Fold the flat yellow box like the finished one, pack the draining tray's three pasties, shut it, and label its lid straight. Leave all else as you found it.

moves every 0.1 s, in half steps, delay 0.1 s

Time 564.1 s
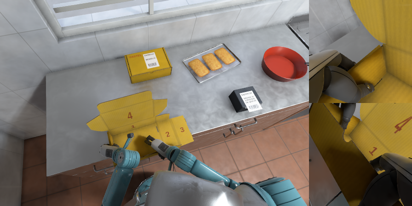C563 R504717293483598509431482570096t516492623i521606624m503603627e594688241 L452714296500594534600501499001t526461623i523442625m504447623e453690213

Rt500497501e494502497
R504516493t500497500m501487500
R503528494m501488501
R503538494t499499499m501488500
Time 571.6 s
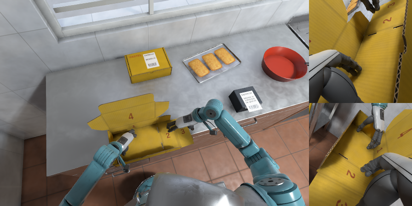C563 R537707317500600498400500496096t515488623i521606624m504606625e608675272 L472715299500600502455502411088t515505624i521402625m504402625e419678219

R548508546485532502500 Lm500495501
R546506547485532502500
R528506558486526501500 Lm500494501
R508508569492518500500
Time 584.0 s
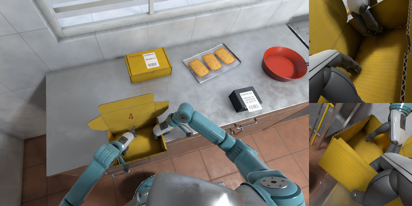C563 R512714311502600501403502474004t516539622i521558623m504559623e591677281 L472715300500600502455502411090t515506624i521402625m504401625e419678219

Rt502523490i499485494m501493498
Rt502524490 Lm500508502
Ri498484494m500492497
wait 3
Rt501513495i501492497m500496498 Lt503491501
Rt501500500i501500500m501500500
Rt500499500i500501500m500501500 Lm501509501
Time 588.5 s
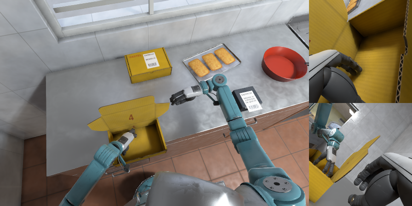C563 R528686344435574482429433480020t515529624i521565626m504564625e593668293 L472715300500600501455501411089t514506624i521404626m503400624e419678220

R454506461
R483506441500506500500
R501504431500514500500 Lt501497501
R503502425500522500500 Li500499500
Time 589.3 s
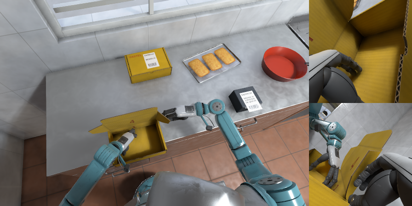C563 R518687322434575499425434498019t515529624i520561625m504564625e600681268 L472715299500600501455501411089t514506624i521404626m504401624e419678219

R438496468500536500500i501504501
R433496488500536500500i501505501
R430498506500536500500i500501500m500504501
R430500526500534500500m500505501
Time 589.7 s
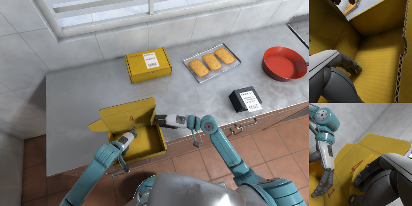C563 R507686317435575516428433518019t515529624i522565626m504561624e597686254 L472715299500600502455501411089t514506624i521403626m503401624e419678220

R435504541500530500500e436514499
R451506539500522500500m500505502e458506513 Lt501497501
R476504524e483502509
Rm500505502
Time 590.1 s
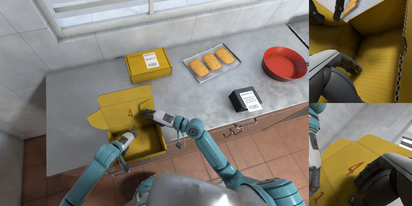C563 R496687323439574528433433531019t515529624i521565626m504562624e586689252 L472715299500600501455501411089t514506624i521403626m503400624e419678220

Rm500507502 Lt501495501i500501500m501502501
Lt501494501i500502500m501503501
Rm500508503 Lt501493501i500503500
R511502494500494500500
R534500474500482500500m499509503 Lt501494501i500501501
R556500465501474499500 Lt501495501
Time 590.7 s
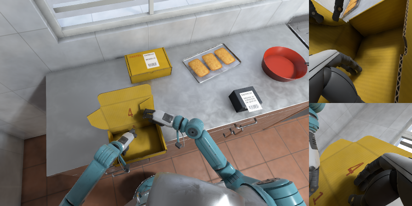C563 R497686323439574527432433530020t515529624i521565626m505564625e587688253 L472715299500600501455501411089t514506624i521404625m504400624e419678220

R571502467500470500500m499503501e590472514 Lt501496500i500499500m500502501
R570504474499470499500t500494501i500506500m499507500e578470512 Lt501496501
R565506478497474494500t500488501i500511500m500513499 Lt501495501i500501500m500503501
R554506479496484486500t500483500i500516500m500518498 Li500501500
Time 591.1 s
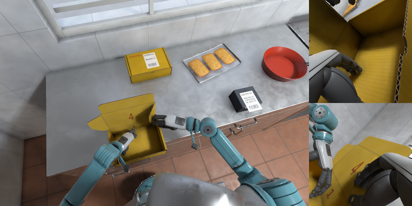C563 R509686315435574516428433517025t515528624i521566626m504571627e604684255 L472715299500600501455501411089t514506624i521404626m504400624e419678220

R540508477495500479500t500482500i500518500 Lt501496501i500499500m500502501
R527510473494510473500t500481500i500518500m501512499 Lt501497501
R523510472494514471500t500481500i500518500m501512500
R519508479495512476500t500484499i500518499m500515500
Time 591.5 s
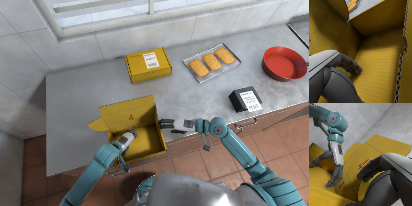C563 R519688310445583512419444517065t515508625i521586626m504589625e613679254 L472715299500600501455501411089t514506624i521404626m504400624e419678220

Rt500486498i500513498m500513500 Lt501496501
Ri500507498 Lt501495501i500501500m500503501
Rm500505500 Lt501494501
R499500501 Lt501493501
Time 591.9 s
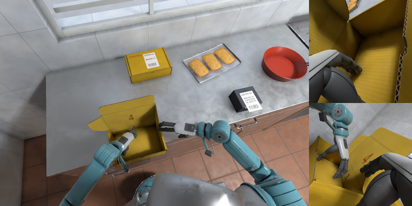C563 R522689307455588512415453522096t515489623i521603625m504604626e615678252 L472715299500600501455501411088t514506624i521404626m504400624e419678220

hold
Rm500502499 Lt501494501
R493502502499502499500m500501499 L494526492t501495501
R470504494495508487500 L494492492t501497501i500499500m501501501
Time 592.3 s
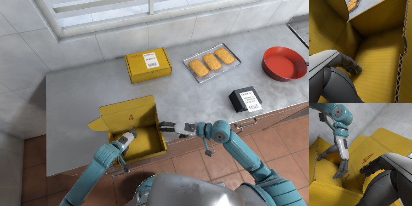C563 R522689307455588512415453522096t515488623i521601626m504607625e615678252 L472715299500600501455501411089t514506624i521404626m504400624e419678220

R447506487490514478500 L491452492497502500500t501497500i500502500m501505501
R434506483489518471500 L486416495503506497500t501494500i500507500m500510501
R435506482489518471500 L478408488507512495500t500491499i500510499m500512500
R437506483489518471500 L462420476511524491500t500490500i500510500m500512500
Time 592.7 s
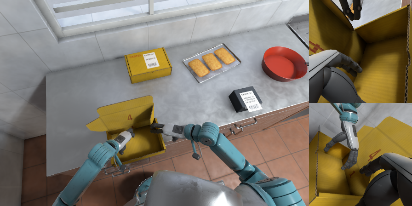C563 R510691304473596509411471535096t515488623i521601626m504607625e598685257 L469702297501600502451503413073t515498625i521410626m504409626e413674221

R436508485489518471500m500499501 L446436467515534487500t500490500i500511500m500512500
R437518489489518474500e408504538 L433454469517540481500t500489500i500512500m500512500
R440532497490516475500e437492548 L431468478519538476500t500490500i501511500m500512500
R450556511491514481500e469482555 L429480492519536474500t500491500i501512500m500512500e451428444
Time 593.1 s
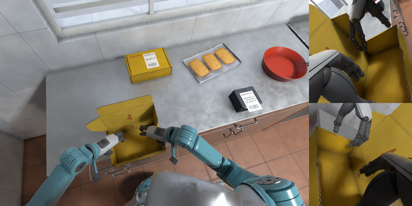C563 R498695301493600504413492548096t515488623i521601626m504606626e580686265 L457691292515598512431520430047t515485625i521424625m504424625e397657209

R459578522492514488500e493480550 L426490501518534471500t500490500i500512500m500512500e477458463
R474590520495510493500e504492522 L425496505518532468500t500490500i500506500m500505500e499494480
R486586512 L427496504520532469500t500493500m500502500
R496564502 L428496502520534469500t501489498i500509498m500505499
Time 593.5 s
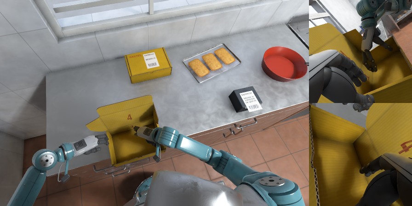C563 R492709305500600500416500554096t515488623i521601626m504606626e578684272 L444689292536591518425540448027t515476625i521434626m504433626e394652204

R503540497 L429494503520536469500t500498500i500502500m500503500
R504528496500500500500 L429496503520536469500t500496499i500503499m500502499
R507532495 L435498503517534472500t501488497i499506498m500504499
R507532495 L459500503510522482500t499500500i500498500m500499500
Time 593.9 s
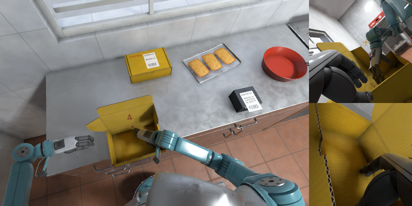C563 R492715304498600502416497555096t515488623i521601626m504606625e580685269 L430687293559578520427563474018t515470624i521438625m504436625e398659211

Ri500505498 Lt500503501i500497501
Ri500506498 Lm500498501
Ri500507498 L501500501499502501500t500503501
Rt501501500i500507497m501500501
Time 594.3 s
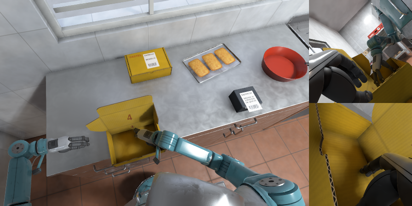C563 R492715304498600502416497555096t514487623i521603625m504606624e580685269 L427687293565574518428567481019t515470624i521436625m504436625e400661218

Rt502501500i500502499 L500502503
Ri500499501
Rt502502501m501500502
hold
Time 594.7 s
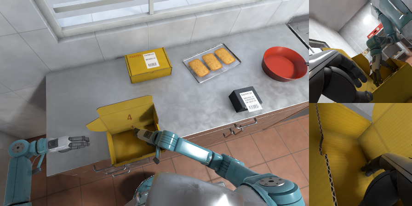C563 R492715304498600502416497555096t514487622i521608624m504607624e580685269 L427687293565574517428567481020t515471625i521436625m504436625e400661218

hold
Rt502502501
hold
Rt502502501m501500502 L480500519500498500500
L454498545500496500500
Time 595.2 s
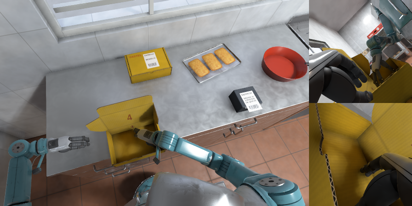C563 R492715304497600503416496555096t515487623i521604625m504606625e580685269 L427687293565574517428567481020t515471625i521436625m504436625e400661218

L447498573500496500500
R506532497t503502501 L461500594
L496502594
L531502576
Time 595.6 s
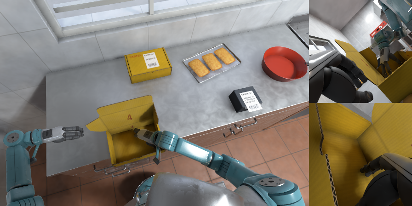C563 R492715304497600503416496555096t515487623i521604625m504606625e580685268 L418686306565574519429567480020t515471625i521436625m504436625e402658235

L552504541
Rt502503501 L558506504
L548508468500492500500e488536418
Rm501501501 L535506443500484500500
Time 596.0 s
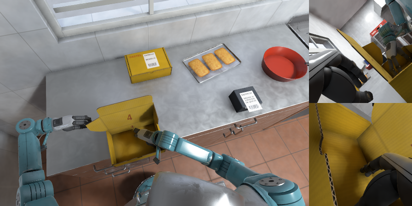C563 R492715305497600503416496555096t515487623i521604625m504606625e580685268 L427687315564574519428567479020t515471625i521436625m504436625e406659242

L535502435500478500500
L544500437500472497500
Rt502504501 L556498451500466497500
L566498466501464499500
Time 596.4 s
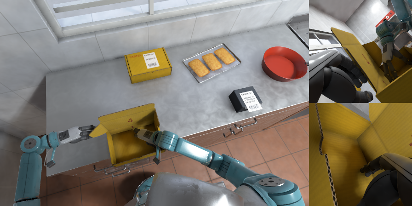C563 R492715305497600503416496555096t515487623i521604625m504606625e581685268 L435688303560575528432566468019t515471625i521438625m504436625e403665217

L569496487501464499500i501496501e509502422
L567496507501464499500
Rt503505501 L561498525500464500500i501495501
L556500540500464500500i500499500m500496501
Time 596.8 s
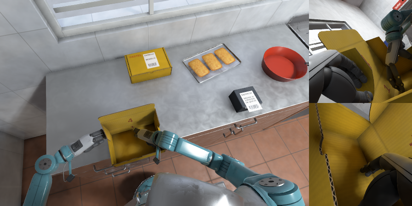C563 R492715304497600503416496555096t515487622i521604625m504606625e580685269 L450687300549575545445567450019t515471625i521435625m504439624e404665198

L541500556500466500500i500501500
Rt503505501 L529504567501470499500m500495501
Rt503505501 L515504552501480499500
L506502527m500496501e498500520
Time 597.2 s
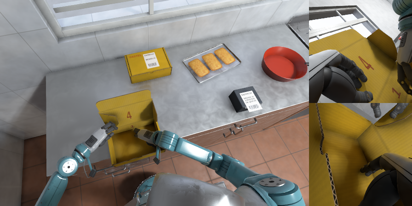C563 R492715304498600503416497555096t515488623i521604625m504608625e580685269 L457687310539575554456567439019t515471625i521435625m504437625e403665203

Rt503504500
Lm500495502
Rm501498502 Lm500494502
Rt503504501
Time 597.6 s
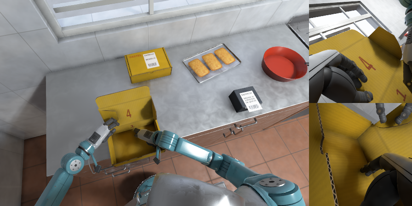C563 R492715304498600503416497555096t515488622i521604625m504608625e580685269 L458687312537574556459567438019t515471625i521436625m504438624e403665206

L489502485499508501500m499494503e498496485
Rm500497501 L478500459499518501500m499494503e500494462
Rm500498501 L465500441500526500500
L453502439500532500500
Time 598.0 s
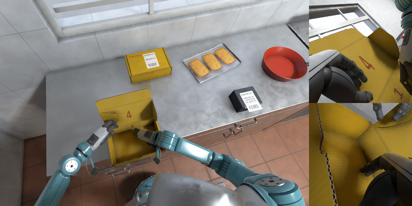C563 R492715304498600503416497554096t516487622i521604625m504607625e580685269 L456687308540575553455566440021t515471625i521436625m504433627e403664202

Rm501498502 L448500442499532501500t500505500i500495500m500494499
Rm501497502 L442496445496528504500t500506500i500494500m500493499
L441492443489520512500m500497499
L442486442483512519500m500502499
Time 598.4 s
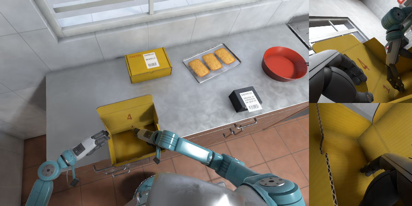C563 R492715304498600502416497554096t516487622i521604625m504607625e580685269 L447686295548576544443565450029t515474625i521432625m504428626e402662195

L458486454483506519500
Rt502505501 L479492478
hold
Rm501496502
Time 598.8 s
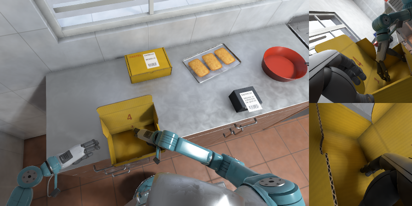C563 R492715304498600502416497554096t516487622i521604625m504607625e580685269 L438684286541585533434553447032t515476625i522430625m504429625e396650190

hold
L499502501
Rm501496503
hold
Rm501495503
Rm501495502
hold
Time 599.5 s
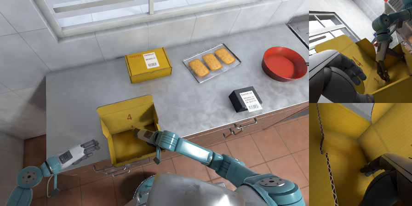C563 R492715304497600503416496554096t515487622i521604625m504607626e580685269 L438684286542585533434553448032t515476625i522430625m504429625e396650189

hold
hold
hold
hold
Rt501505501
Rm501495502
hold
Rm501494501
hold
hold
hold
hold
hold
hold
Rm501493503
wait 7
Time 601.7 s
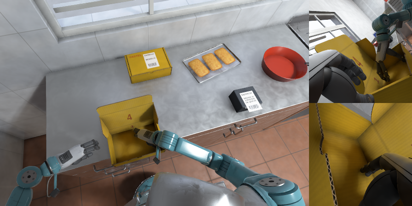C563 R492715304498600503416496555096t515487622i521604625m504607625e580685269 L438684286542585533434553448032t515476625i522430625m504429625e396650189

hold
Rm501492503
hold
hold
hold
hold
hold
hold
Rm501492502
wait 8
Rt501506501
hold
hold
hold
Rm501491502
hold
hold
Rt500505501
hold
hold
Rm502492502
hold
hold
hold
hold
hold
hold
hold
R507524495
R508516500m501492503
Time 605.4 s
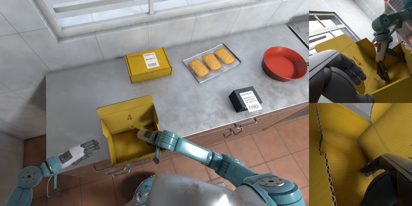C563 R492715305498600502416497555096t515488622i521604625m504606625e580685269 L438684286542585533434553448032t515476625i522430625m504429625e396650189

R515514519
R523514543t500503500 L503496506
R535516569 L523480534499494501500e482482529
R541516586t500497501m498495501 L544464564496488504500e472476558
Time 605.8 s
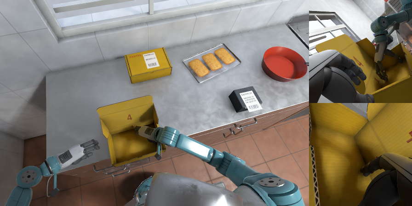C563 R494715309498600502416497554096t516492622i521604625m508604626e581684271 L439683286542585533434553447032t515476625i522430625m504429625e396650190

R546516598t499496501 L555454582496486504500
R547516602t500496500m497497500 L556452584496486504500
R551516608m496498500 L558450582497486503500
R549516609t500498499m495498500 L558450582497484503500
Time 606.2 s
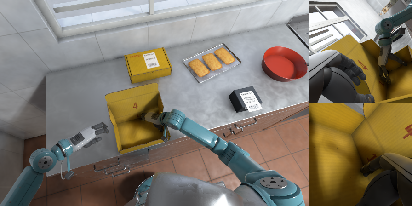C563 R501715329498600502415497553096t515489623i521604625m508603626e585679280 L449674302535587534438549439032t515476625i521430625m504429625e391647204

R551516608 L559450583496484502500
R550516605m494498501 L559452583496486504500
R546514598496504496500t499498499m494498501 L555454582496484504500
R544514591m494498501 L551454581497480503500
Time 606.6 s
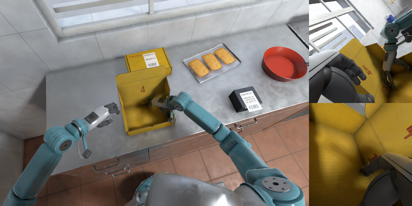C563 R510715350498600502416497553096t515488623i521604625m506605625e585673289 L461664319529589535443546432032t515476625i521430625m504429625e396654226

R538514577497504494500m494499501 L545456576496476502500
R531516564 L539458573496474502500
R520522537t500501500 L532460572496470502500
R513530515t501501501m497499501 L528464571497466500500
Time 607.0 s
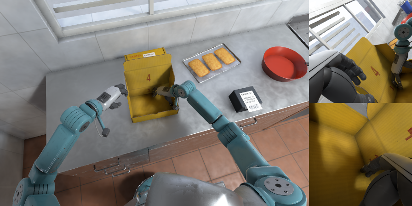C563 R515715364498600502416497554096t514487622i521604625m502606625e582667296 L470655335522590537455543421032t515476625i521430625m504429625e406656247

R509532502t501502501 L525466568497464500500
Rm499499501 L523466567496462502500
Rt501501500 L523468570496462502500
Rm499499501 L523468572496462502500
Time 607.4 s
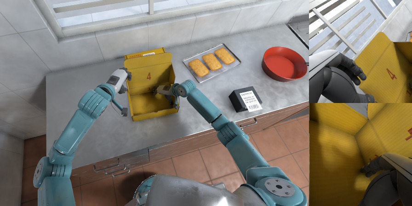C563 R515715366498600503416496555096t515487622i521604625m503606625e581666297 L475646350510592538480540410032t515476625i521430625m504429625e422651267

Rt501502500m499499501 L523468572496462502500
Rt501503501 L522466571496462502500
Rt501504501m499500501 L522468571496464502500
Rt501505501 L521468573496464502500
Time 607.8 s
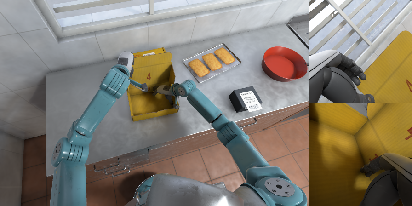C563 R516715366498600503416497555096t515487622i521604625m503606625e581666297 L479640362501593537502537407032t515476625i521430625m504429625e434644276

Rt501506501m499500501 L523468572496464502500
Rt501507502 L522470568497466500500e572416533
L512484546499478501500e542438519
Rt500505501 L500496521
